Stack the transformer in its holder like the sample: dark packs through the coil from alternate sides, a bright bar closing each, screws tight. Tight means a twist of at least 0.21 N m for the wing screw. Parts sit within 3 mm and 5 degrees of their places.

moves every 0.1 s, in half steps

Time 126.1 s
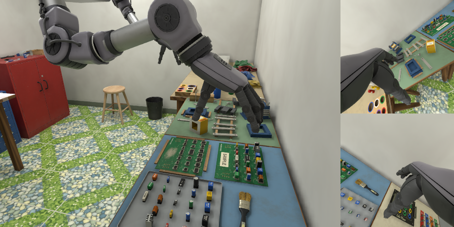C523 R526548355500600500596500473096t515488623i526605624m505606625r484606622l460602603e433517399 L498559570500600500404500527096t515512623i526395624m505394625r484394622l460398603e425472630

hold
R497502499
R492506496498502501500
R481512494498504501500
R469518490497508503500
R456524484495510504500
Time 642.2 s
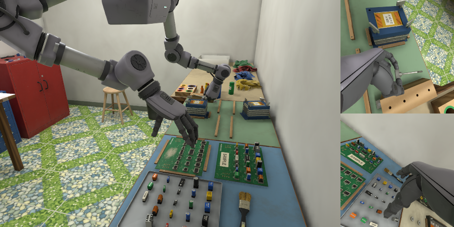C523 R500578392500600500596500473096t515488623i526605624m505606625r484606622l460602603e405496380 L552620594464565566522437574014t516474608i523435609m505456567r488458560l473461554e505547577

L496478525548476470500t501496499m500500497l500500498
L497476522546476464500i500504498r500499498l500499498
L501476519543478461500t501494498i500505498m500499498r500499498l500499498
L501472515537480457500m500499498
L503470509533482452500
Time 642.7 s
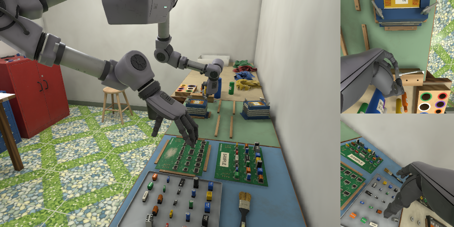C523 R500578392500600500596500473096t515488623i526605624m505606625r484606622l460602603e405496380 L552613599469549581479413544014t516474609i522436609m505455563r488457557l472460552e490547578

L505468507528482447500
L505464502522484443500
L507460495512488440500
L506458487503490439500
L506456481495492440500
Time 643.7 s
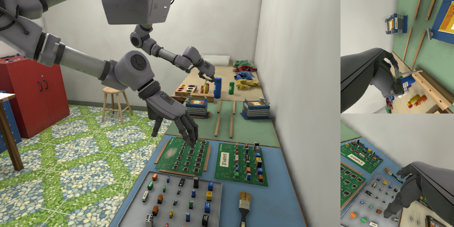C523 R500578392500600500596500473096t515488623i526605624m505606625r484606622l460602603e405496380 L556589587516573566409485539014t516475609i522436609m505455563r488457557l472460551e456527591

L494456460464506471500
L494464466469506479500
L496476476478504487500
L497484486485504493500
L499494492492502496500i500504500r500500499
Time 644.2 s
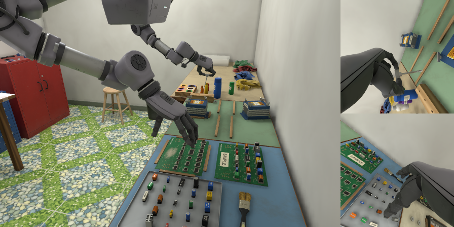C523 R500578392500600500596500473096t515488623i526605624m505606625r484606622l460602603e405496380 L555581579530582548410507544014t516475609i522436609m505455563r488457557l472460551e456511606

Lt501496498i500502500m500501501r500500501
Lm500501503r500501502l500501502
Lm500501504r500501503
Lt500497499l500501502 B500499500
B500491500
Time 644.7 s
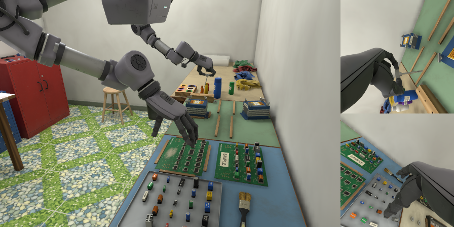C523 R500578392500600500596500473096t515488623i526605624m505606625r484606622l460602603e404496380 L555581579530582548410508544014t516474608i523435610m505456567r488458559l473461553e456511606

B499477500
Lm500500501r500501501l500500501 B499462500
B499450500
B499446500
B498447500
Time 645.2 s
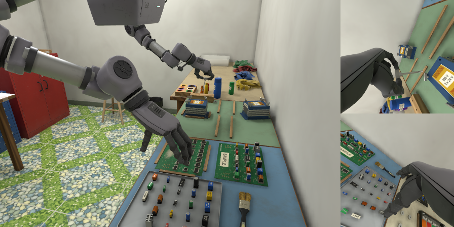C523 R493578369500600500596500473096t515488623i526605624m505606625r484606622l460602603e398496361 L548581556530583548410508544014t516474608i523435610m505456568r488459560l473461554e450511586

B498455500
B499467500
B500484500
hold
hold
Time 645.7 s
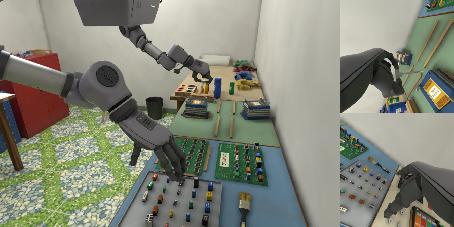C523 R489578358500600500596500473096t515488623i526605624m505606625r484606622l460602603e394496346 L545581545530582548410508543014t516474608i523435610m505456568r488459560l473461555e445511571

hold
L499500498
hold
hold
L500498500503494497500
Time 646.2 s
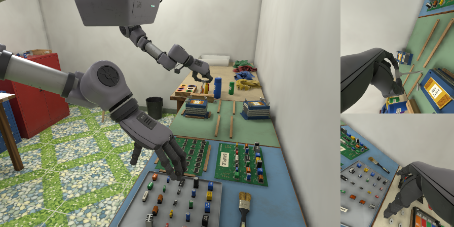C523 R490578359500600500596500473096t515488623i526605624m505606625r484606622l460602603e394496347 L545581545530582548410508543014t516474608i523435610m505456568r488459560l473461555e445511572

L501500497507488495500
L502506495512480493500
L502514495516472490500
L504522492521464488500
L505528492526458489500
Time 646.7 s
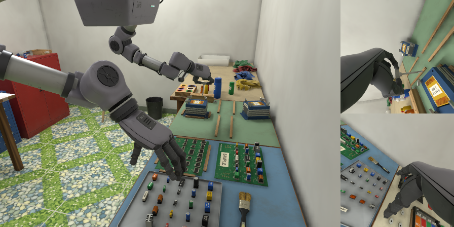C523 R489578358500600500596500473096t515488623i526605624m505606625r484606622l460602603e394496347 L545584545522571567403512520014t516474608i523435610m505456568r488459560l473461555e436529545

L507532491526458490500
L506532493525462493500
L505532496519470495500
L503532497514480497500t501496499i499504499m500500499
L502530499508490499500t501495498i499505498r500499499l500500499
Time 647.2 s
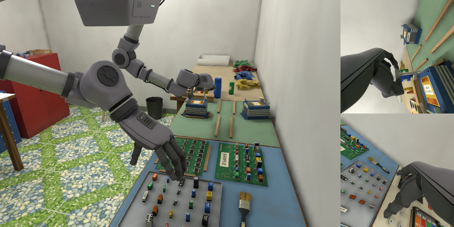C523 R490578358500600500596500473096t515488623i526605624m505606625r484606622l460602603e394496347 L546592544505557582401516496014t516474608i522435610m505456568r488459560l473461555e444543522

L500526500m500500498r500499498l500500498
L499514503m500500498
L499506503498500501500t501496499i500502500
Lm500500501r500500501l500500501
hold
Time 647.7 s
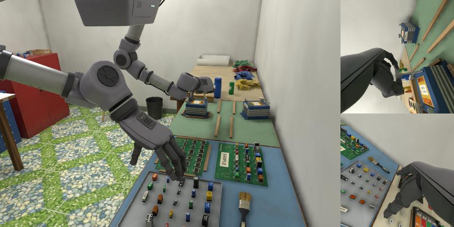C523 R489578358500600500596500473096t515488623i526605624m505606625r484606622l460602603e394496346 L546595544504557582401515494014t516474609i522435610m505456566r488458559l473461553e446544522

Li500503499m500500502r500501502
hold
hold
L502498499
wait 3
L500502500504500501500
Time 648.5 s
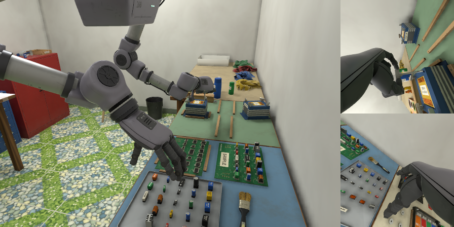C523 R489578358500600500596500473096t515488623i526605624m505606625r484606622l460602603e394496346 L546595544504557582401515494014t516474609i522435610m505456567r488459560l473461554e446544522

L502504499507500502500
L502504499507500502500
L500502500507500502500
hold
hold
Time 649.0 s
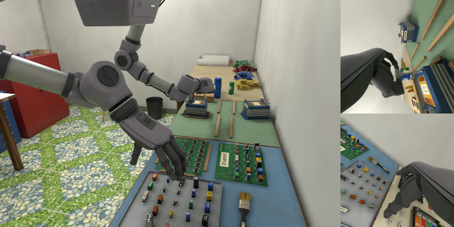C523 R489578358500600500596500473096t515488623i526605624m505606625r484606622l460602603e394496346 L546596544503552585401515495014t516474609i522435610m505456567r488459560l473461554e447545521

L503502501
L503506501
L500506500
L500504500
L500504500
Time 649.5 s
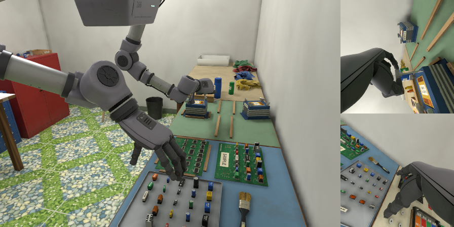C523 R489578358500600500596500473096t515488623i526605624m505606625r484606622l460602603e394496346 L546597544503552585401515495014t516474609i522435610m505456567r488459560l473461554e448545521

hold
hold
hold
L499506503496500499500t501494498i500505498
L499512504492500501500i499506497m500500498r500499498l500500499
L499514504492500501500t501493497m500500497l500499498
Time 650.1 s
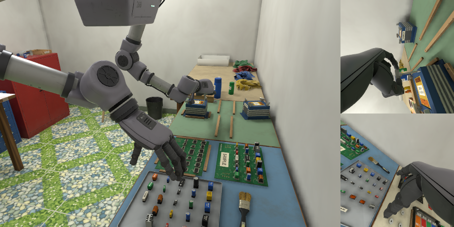C523 R489578358500600500596500473096t515488623i526605624m505606625r484606622l460602603e394496346 L546599544503555583401514495013t516474609i522436609m505456566r488459559l473461553e448545522

L501514504494500500500r500499497
L501514502496500501500m500499498l500499498
L500512500
L499508498m500499498r500499499
hold
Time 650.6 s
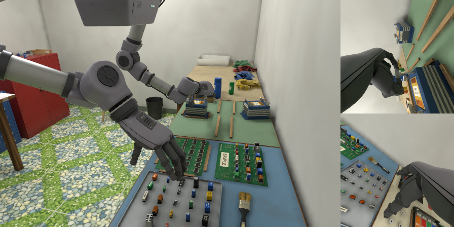C523 R489578358500600500596500473096t515488623i526605624m505606625r484606622l460602603e394496346 L546602545503557582401513494014t516474609i522436609m505455563r488457557l472460551e448545522

hold
hold
L497500492514500497500
L495502487523500494500
L498508488517500494500
L501510497
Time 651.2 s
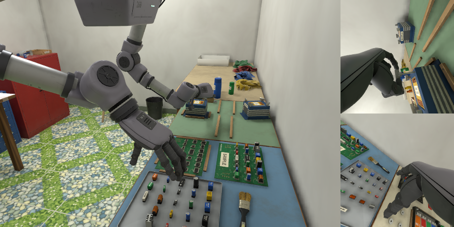C523 R489578358500600500596500473096t515488623i526605624m505606625r484606622l460602603e394496346 L546602543505547588402517496014t516474609i522436609m505455562r488457556l472460551e450546519

L501506502
hold
hold
L501504502496500501500
L501508504494500502500
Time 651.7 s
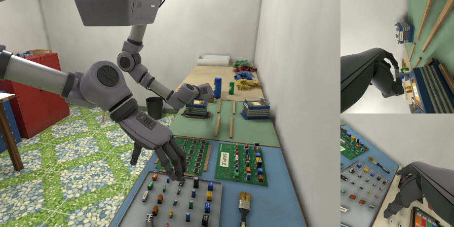C523 R489578358500600500596500473096t515488623i526605624m505606625r484606622l460602603e394496346 L546603543505547588402517496014t516474609i522436609m505455562r488457556l472460551e450547519

L501510504494500502500
L501512502494500502500
hold
L500502500
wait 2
L499500503497500499500
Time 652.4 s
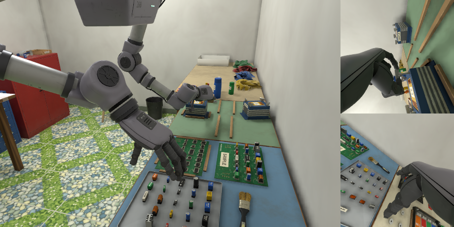C523 R489578358500600500596500473096t515488623i526605624m505606625r484606622l460602603e394496346 L546606543504551586401516495014t516474609i522436609m505455562r488457556l472460551e451547520

L499502503496500499500
L498506501497500499500
L500510500
hold
hold
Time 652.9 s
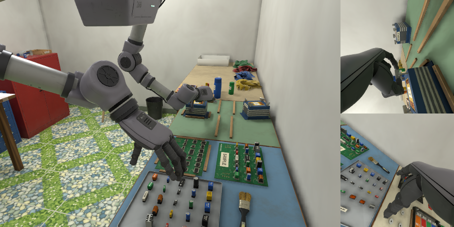C523 R489578358500600500596500473096t515488623i526605624m505606625r484606622l460602603e394496346 L546607544505553585401516495014t516474609i522436609m505455562r488457556l472460551e451547521

hold
L500502500499500503500
hold
L502504499
L501508497
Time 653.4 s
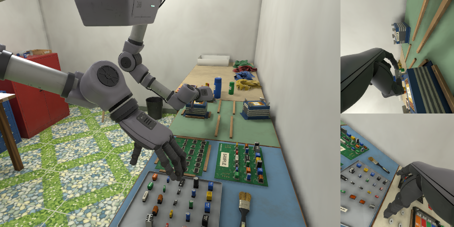C523 R489578358500600500596500473096t515488623i526605624m505606625r484606622l460602603e394496346 L546608544504553585401515495014t516474609i522436609m505455562r488457556l472460551e451547521

hold
L500502500
hold
hold
L500500500503500501500
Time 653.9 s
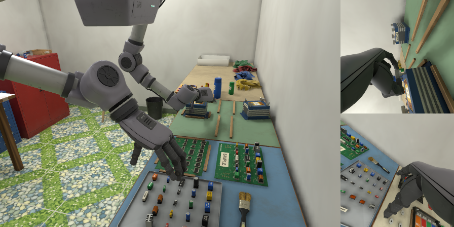C523 R489578358500600500596500473096t515488623i526605624m505606625r484606622l460602603e394496346 L546609544504553585401515495014t516474609i522436609m505455562r488457556l472460551e451547520

L499502498504500501500
L501506497
L500508500
L500508500
L500508500
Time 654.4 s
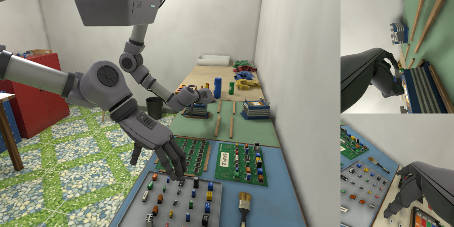C523 R489578358500600500596500473096t515488623i526605624m505606625r484606622l460602603e394496346 L546610543504551586401515495014t516474609i522436609m505455562r488457556l472460551e452547520

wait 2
Lt502492497i499506499
Li500505499
Lt501494498i499504499
Lt500498499i500501499
Lt500501500i500500499
Li500499500
Lt500501500i500499500
Lt500502500i500498500
Lt500503500i500497500
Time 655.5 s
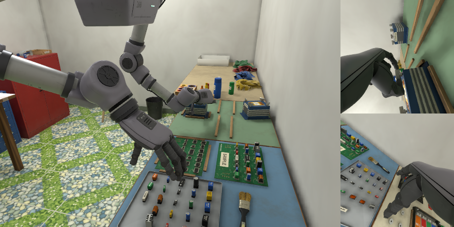C523 R489578358500600500596500473096t515488623i526605624m505606625r484606622l460602603e394496346 L546611543504551586401515495017t516477609i523434609m505455562r488457556l472460551e453548520

Lt500507501i501493500m500501503r500501503l500501502
Lt500505500i501492500m500502507r500501505l500501504
Lm500502507r500501505l500501504
Lm500501507r500501505l500501505
Lm500500505r500501504l500501504
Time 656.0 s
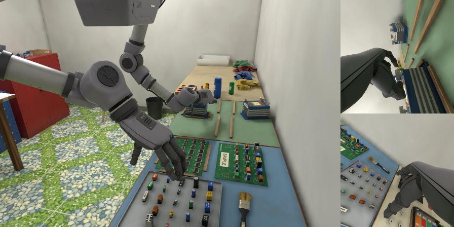C523 R489578358500600500596500473096t515488623i526605624m505606625r484606622l460602603e394496346 L546611543504551586401515495026t516482609i523426610m505457570r488458562l473461556e453548520

Lr500502504l500501504
Lm500499502
L499498498
L499490492m500500501
L499480485
L500476487
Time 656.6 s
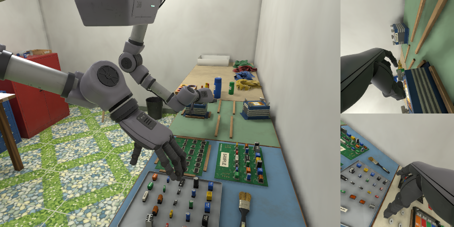C523 R489578358500600500596500473096t515488623i526605624m505606625r484606622l460602603e394496346 L546608542504551586401515495026t516482609i523425610m505457574r489460566l473462559e451547518

L500480494
L501488497
L501496497
hold
hold
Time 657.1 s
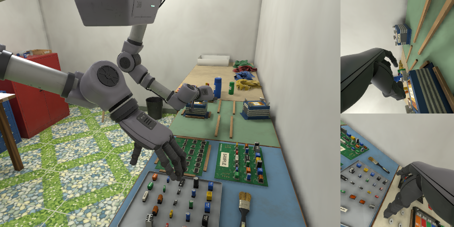C523 R489578358500600500596500473096t515488623i526605624m505606625r484606622l460602603e394496346 L546606541504551586401515495026t516482609i523425610m505457574r489460566l473462559e450547518

L500498500
R500490500e500490500 L500490500e500490500
R500474500e500474500 L500476500e500474500
R500458500e510446481 L500460500e500462500
R499450498e514438476 L500450500e496456501
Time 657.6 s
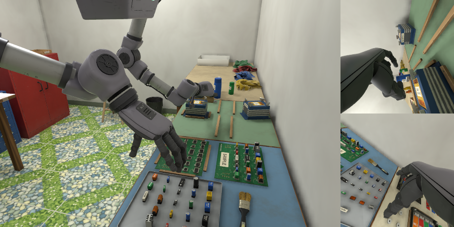C523 R490573359500600500596500473096t515488623i526605624m505606625r484606622l460602603e395490345 L546600541504551586401515495026t516482609i523425610m505457574r489460566l473462559e450542518

R499448498e507448489 L500448500e496454501
R500452500e500456500 L499452503e498456501
R497460499e498458501 L499462503e502458499
R499474496e484484525 L499476498e504466499
hold
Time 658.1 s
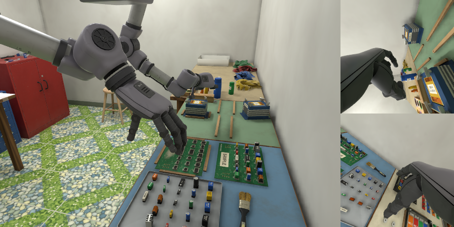C523 R490561358500600500596500473096t515488623i526605624m505606625r484606622l460602603e395478345 L546589541504551586401515495026t516482609i523425610m505457574r489460566l473462559e450530518

L501498502
hold
R501498502
hold
Lt501499500i500499501
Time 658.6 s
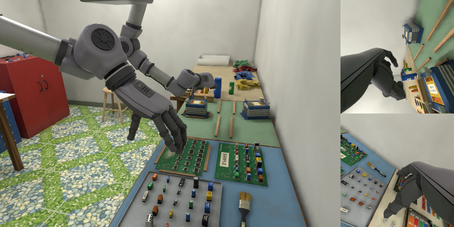C523 R489561358500600500596500473096t515488623i526605624m505606625r484606622l460602603e394480347 L546589541504551586401515495026t516482609i523425610m505457574r489460566l473462559e450530518

Lt516489503i501488505m500500510r500500503
Lt539469499i503465506m500483538r500498522l500501509
Lt548449487i506442493m500435549r498466551l498488534
Lt533436471i505449485m500401524r493414541l490447542
Lt503441465m500408489r491398506l484421519
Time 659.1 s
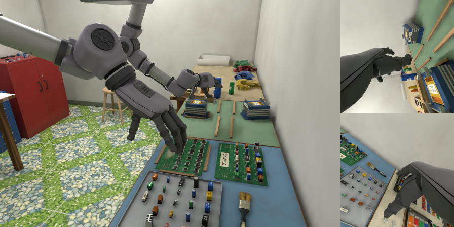C523 R490561358500600500596500473096t515488623i526605624m505606625r484606622l460602603e394480347 L546589541504551586401515495037t572424593i529365605m505379624r485405622l468434603e450530518

Li501488490l486433496
Lt490486491i500497498m500489492r498479488
Lt496502503i498514513m500513510
Lt495517511i495545528m500558521r503530518l502507505
Lt486531512i492575526m500594493r507577507l510546512
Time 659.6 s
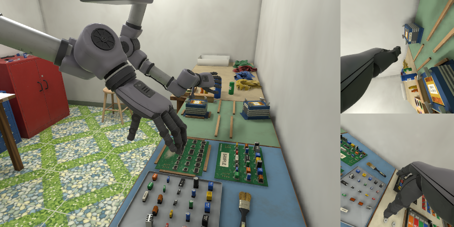C523 R490561358500600500596500473096t515488623i526605624m505606625r484606622l460602603e394480347 L546588541504551586401515495006t557408583i527386621m505387625r482378614l458388595e450530518

Lt473542506i493575512m500586459r508593469l515575489
Lt467542496i495548500m500548453r505567450l513566463
Lt477527494r501524459l506533461
Li500505499m500503492
Lm500500495r500500494l500501494
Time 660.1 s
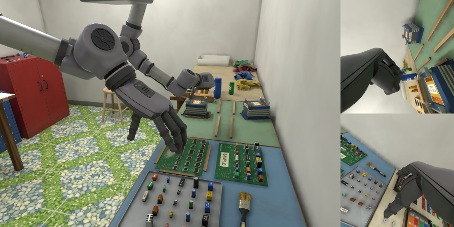C523 R490561358500600500596500473096t515488623i526605624m505606625r484606622l460602603e394479347 L546588541504551586401515495000t524454583i521447626m505457578r489461570l473463564e450530518

Lt498502499i500503499r500499496l500500496 B498501500
Lt498502499i500504499 B490505500
B476511500
Lt499501498i500502499l500500499 B463516499
B453519499
